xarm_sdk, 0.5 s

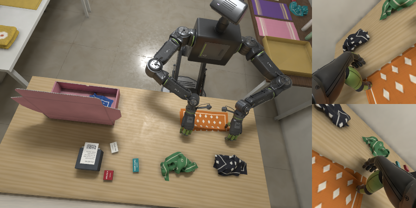R 571 -115 29, 1 -2 -100, 100 0 1, 61, tips 15 9 125, 21 84 126, 4 85 125, -13 85 121, -27 84 111. L 570 153 27, 0 1 -100, -100 0 0, 60, tips 15 -9 124, 21 -84 126, 4 -84 126, -13 -85 122, -27 -83 111. Base. Camera 928 -388 1082, -43 5 -90, -9 99 10
right.set_servo_cartesian([570.8, -114.7, 28.9, 179.6, 1.0, 90.2])
right.set_gripper_position(536)
right.move_thumb(14.5, 8.8, 124.8)
right.move_index(20.9, 84.0, 125.8)
right.move_middle(3.7, 84.6, 125.4)
right.move_ring(-12.7, 84.7, 121.3)
right.move_little(-27.0, 83.7, 110.7)
left.set_servo_cartesian([569.6, 153.3, 27.0, 179.9, 0.4, -89.8])
left.set_gripper_position(532)
left.move_thumb(14.7, -8.7, 124.0)
left.move_index(20.6, -84.0, 125.8)
left.move_middle(4.0, -83.7, 125.6)
left.move_ring(-12.9, -85.0, 122.1)
left.move_little(-27.0, -83.3, 110.8)
base.move(0.0, 0.0, 0.0)

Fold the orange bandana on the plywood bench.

right.set_servo_cartesian([575.0, -115.0, 37.8, 179.6, 1.0, 90.2])
right.set_gripper_position(534)
right.move_thumb(14.8, 8.2, 124.7)
right.move_index(21.2, 83.8, 126.1)
right.move_middle(4.0, 85.4, 125.6)
right.move_ring(-13.2, 84.8, 121.8)
right.move_little(-27.8, 87.8, 109.3)
left.set_servo_cartesian([572.3, 153.1, 35.5, 179.9, 0.4, -89.8])
left.set_gripper_position(529)
left.move_thumb(15.0, -8.1, 124.0)
left.move_index(20.5, -84.2, 125.8)
left.move_middle(4.1, -83.9, 125.7)
left.move_little(-27.9, -86.9, 109.7)
base.move(0.0, -0.1, 0.0)
